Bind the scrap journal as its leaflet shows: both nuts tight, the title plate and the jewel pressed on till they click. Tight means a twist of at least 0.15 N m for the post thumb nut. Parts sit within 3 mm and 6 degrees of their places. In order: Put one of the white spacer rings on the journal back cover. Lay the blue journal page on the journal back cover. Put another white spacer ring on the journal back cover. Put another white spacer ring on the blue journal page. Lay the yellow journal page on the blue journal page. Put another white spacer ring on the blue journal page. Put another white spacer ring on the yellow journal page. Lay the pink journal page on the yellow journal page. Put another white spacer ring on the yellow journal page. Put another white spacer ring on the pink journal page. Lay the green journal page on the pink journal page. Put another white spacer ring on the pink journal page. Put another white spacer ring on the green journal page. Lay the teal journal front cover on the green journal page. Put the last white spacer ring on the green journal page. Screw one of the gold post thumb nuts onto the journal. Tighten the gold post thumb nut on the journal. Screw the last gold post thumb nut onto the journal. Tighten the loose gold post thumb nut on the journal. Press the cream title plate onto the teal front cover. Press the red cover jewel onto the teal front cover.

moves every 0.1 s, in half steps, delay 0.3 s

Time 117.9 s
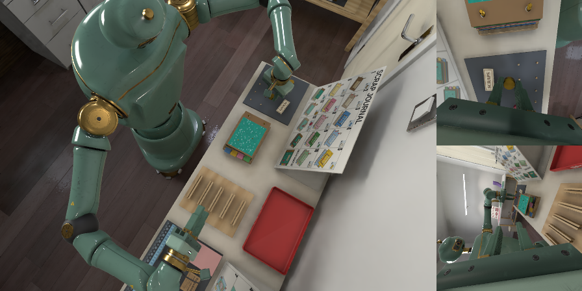C572 R489677263544521587524591466030e402677249 L552715374500600500428500569024e545657448

L433488435498426501500
L448498449500442500500
L470500472500466500500
hold
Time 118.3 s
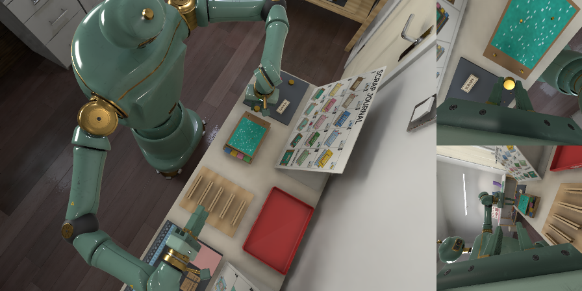C572 R489677263544521587524591466030e402677249 L536710358500600500401500513024e547659431

hold
hold
L499508511
L498518521
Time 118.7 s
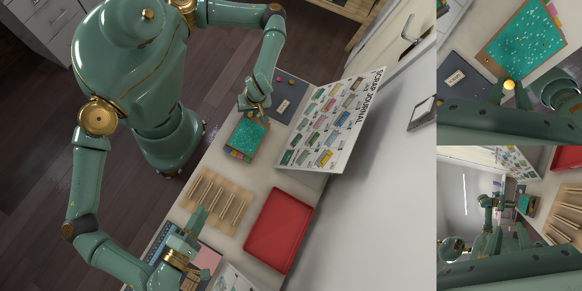C572 R489677263544521587524591466030e402677249 L531710353500600500400500492024e546661422

L499516517
L500512506501500502500
L498514501
L498514501
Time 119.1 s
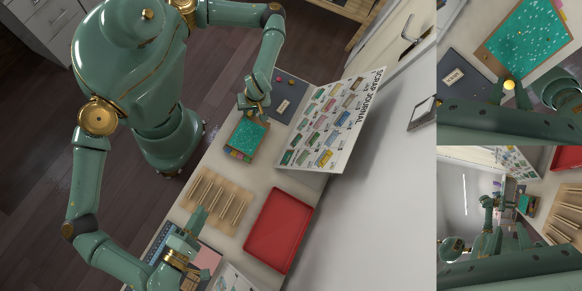C572 R489677263544521587524591466030e402677249 L531713355500600500400500492024e547662425

hold
hold
hold
L500502500500548500500
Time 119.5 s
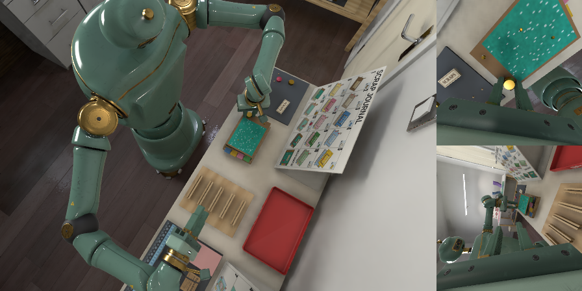C572 R489677263544521587524591466030e402677249 L531715355500600500400500492024e547664425

L500502500498596501500
L501502502498612501500
L501502502499614498500
L501502502499614498500
L501502502500614500500
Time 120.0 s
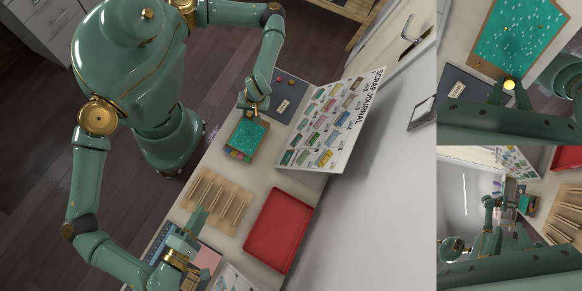C572 R489676263544521587524591466030e402677249 L531715355499600500404499527024e547662425

L501502502500614500500
L501502502500612500500
L501502502498612501500
L501502502498612501500
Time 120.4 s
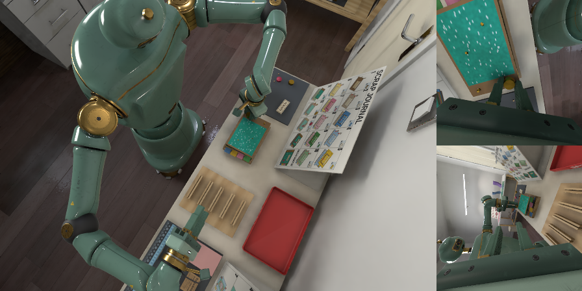C572 R489677263544521587524591466030e402677249 L531715355500600500459500591024e547657425

L501500502499612498500
L501500502499612498500
L501500502500614500500
L501500502500612500500
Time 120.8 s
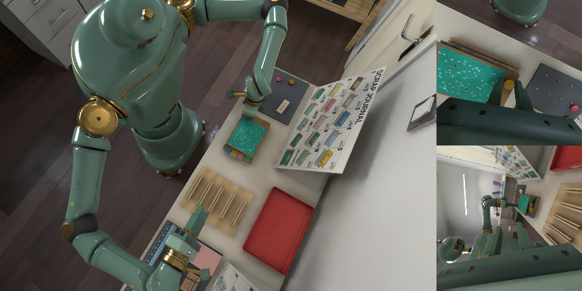C572 R489677263544521587524591466030e402677249 L531716355499600500543501590024e546652425

L501500502500608500500e496474499
L501500502500606500500
L501500502500608500500
L501500502498610501500
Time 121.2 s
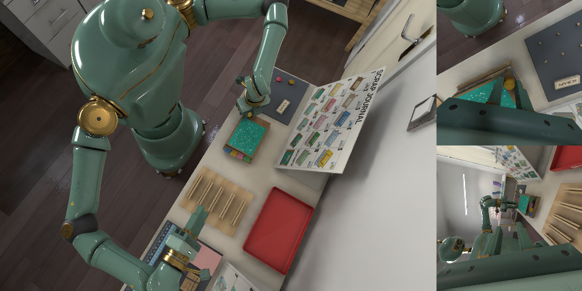C572 R489677263544521587524591466030e402677249 L531716355500600500597500525024e545648424

L501500502498612501500
L501500502500612500500
L501500502500612500500
L501500502500612500500
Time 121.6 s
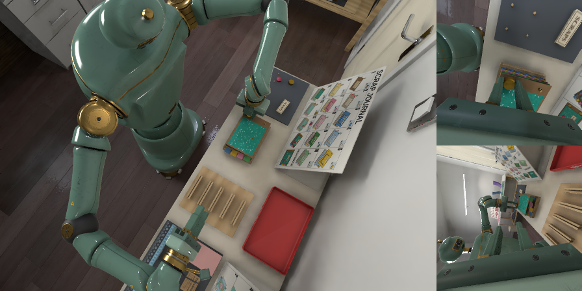C572 R489677263544521587524591466030e402677249 L530716355500600500584500445024e545644424

L501500502499612498500
L501500502499612498500
L501500502500612500500
L501500502500612500500
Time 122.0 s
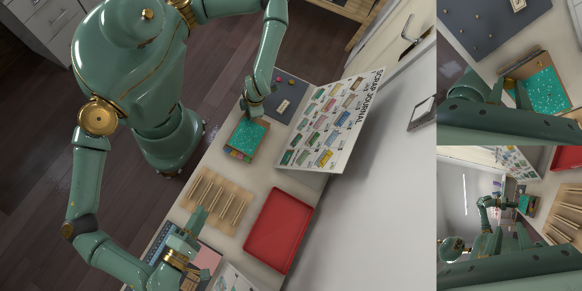C572 R489677263544521587524591466030e402677249 L530716355499600500512500401024e544641423

L501500502500612500500
L501500502500604500500
L501500502500562500500
L501500502500522500500
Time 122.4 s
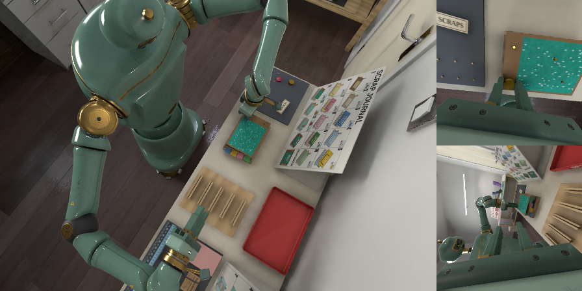C572 R489677263544521587524591466030e402677249 L530716355500600500432500427024e543639423

hold
hold
hold
L501500502500498500514
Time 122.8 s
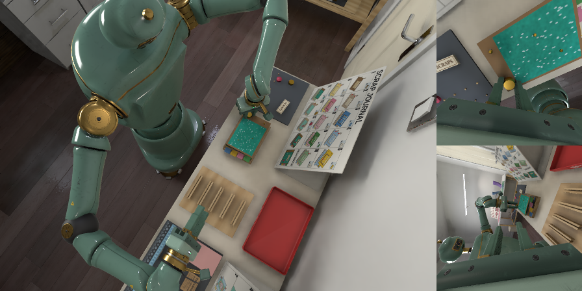C572 R489677263544521587524591466030e402677249 L530716355500600500405500469024e543638423

L501500502500498500508
hold
hold
L500498500500492500500
L500498500500452500500
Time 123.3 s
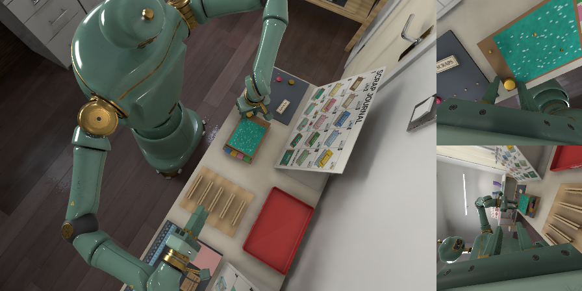C572 R489677263544521587524591466030e402677249 L531716356500600500405500469032e543638423

L498498501500410500500
L498498501500392500500
L498500501502388499500
L500500500502388499500
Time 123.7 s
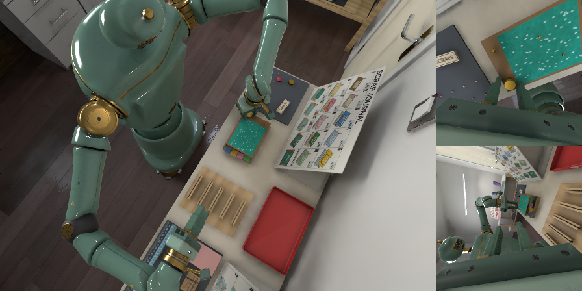C572 R489677263544521587524591466030e402677249 L531716355500600500411500454032e543638423

L500498500499388498500e501502504
L499498503500388500500
L499498503500388500500
L500500500500388500500
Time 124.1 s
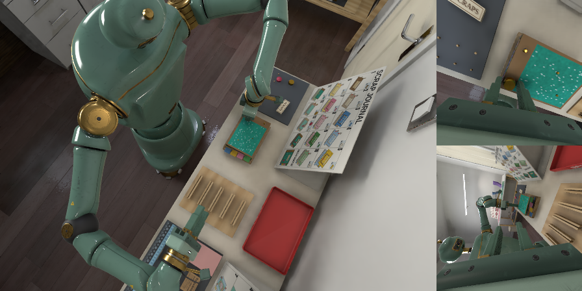C572 R489677263544521587524591466030e402677249 L531716355500600500476500403032e544640423

L498500501500388500500
L498498501500388500500
L498498501502388499500
L498500501502386499500
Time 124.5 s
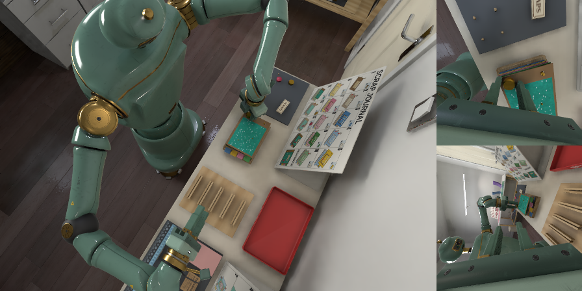C572 R489677263544521587524591466030e402677249 L531716355500600500559500419032e544642424

L500500500499390498500
L500500500499392498500
L498498501500394500500
L499498503500392500500
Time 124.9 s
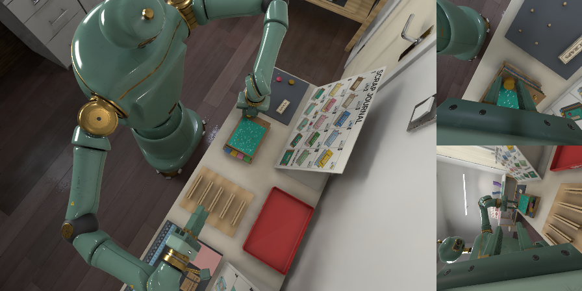C572 R489677263544521587524591466030e402677249 L531716355500600500600501493032e545645424

L501498502502388499500
L498500501502388499500
L497500499500388500500
L498500501500388500500
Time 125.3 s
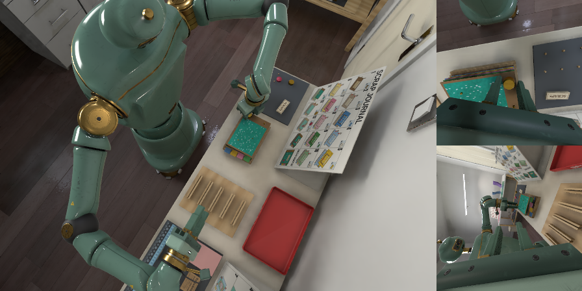C572 R489677263544521587524591466030e402677249 L531715355500600500572500569032e546649425

L501500502502388499500
L500498500502388499500
L498498501500390500500
L498500501500388500500
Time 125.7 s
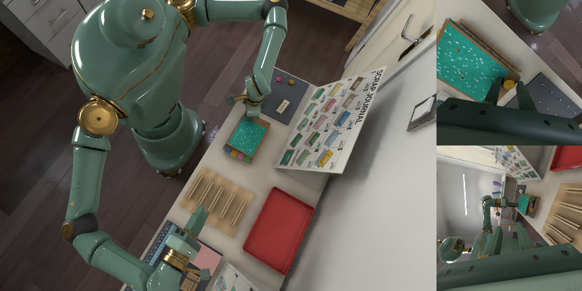C572 R489677263544521587524591466030e402677249 L531716355500600500494500600032e546654425

L498500501502388499500
L498500501502388499500
L498498501500396500468
L499498503500438500500
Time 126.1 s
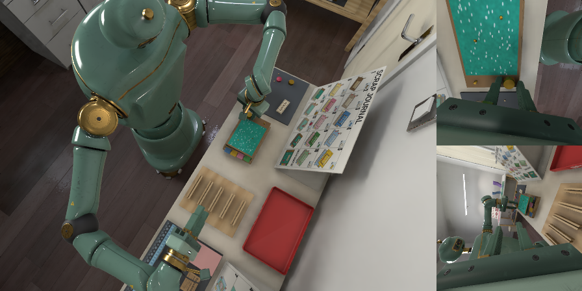C572 R489677263544521587524591466030e402677249 L531715355500600500420500560032e547659426

L501500502500480500500
hold
L501500502500508500500
L501500502500548500500
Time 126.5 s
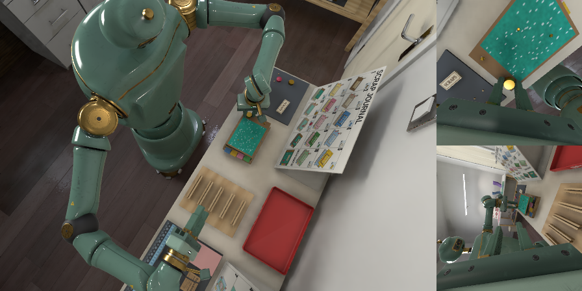C572 R489677263544521587524591466030e402677249 L531715355500600500400500494023e547664425

L501500502500590500500e500470500
L501500502500610500500
L501500502500614500500
L501500502500614500500
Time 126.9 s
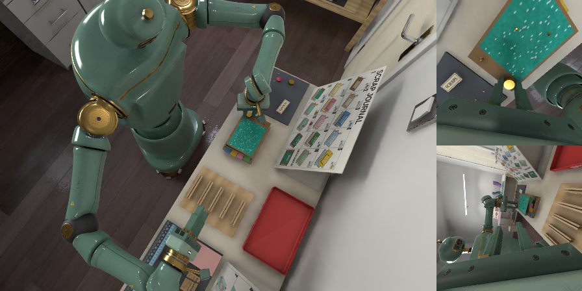C572 R489677263545521587524591466030e402677249 L531715355500600500400500508023e547663426

L501500502499614498500
L501500502497612499500
L501500502498614501500
L501500502500614500500
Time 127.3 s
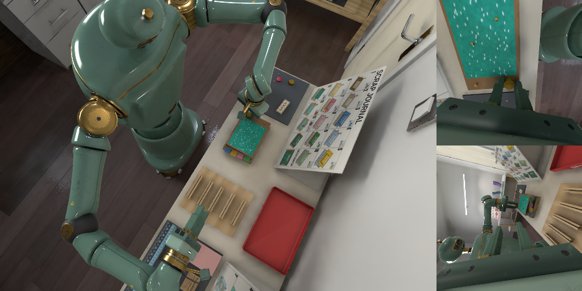C572 R489677263544521587524591466030e402677249 L531715355499600500440499580023e547657425

L501498502499614498500
L501498502499614498500
L501498502500614500500
L501498502498612501500
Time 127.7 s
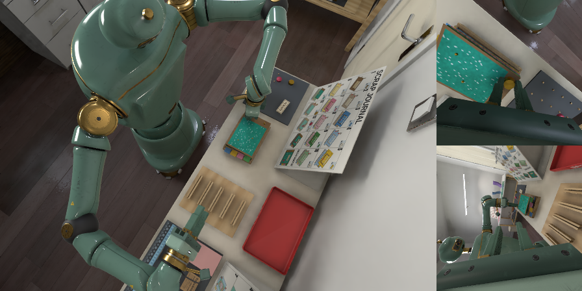C572 R489677263544521587524591466030e402677249 L531715355499600500522500598023e546652425

L501498502498608501500
L501498502500608500500
L501498502500612500500
L501498502498612501500
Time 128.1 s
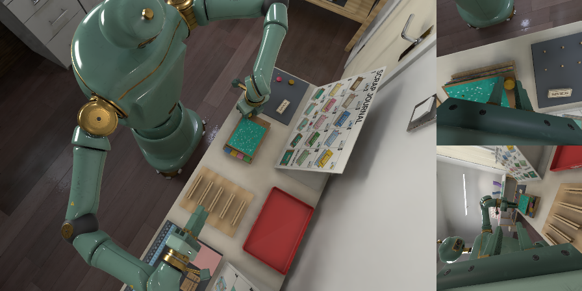C572 R489677263544521587524591466030e402677249 L530716355500600500588500547023e545648425

L501498502498614501500
L501498502500614500500
L501498502500614500500
L501498502500614500500
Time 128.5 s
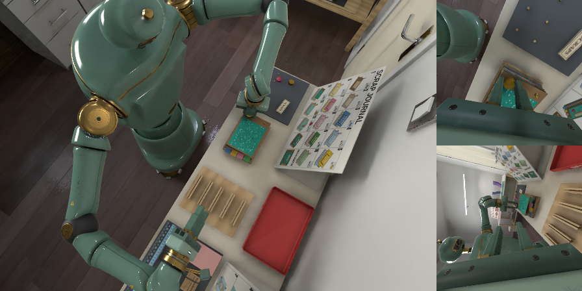C572 R489677263544521587524591466030e402677249 L530716355500600500594500465023e545645424

L501498502500614500500
L501498502500614500500
L501498502497612499500
L501498502498614501500
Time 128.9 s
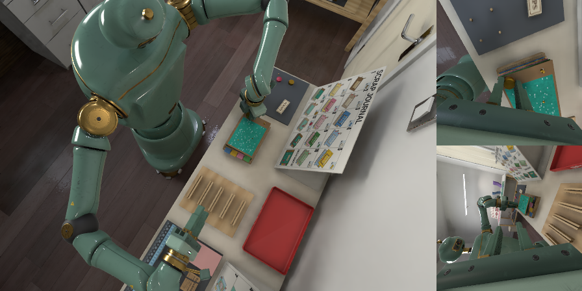C572 R489677263544521587524591466030e402677249 L530716355499600500534500406023e544642424

L501498502500614500500
L501498502500612500500e494482494
L501498502500604500500
L501498502499564498500
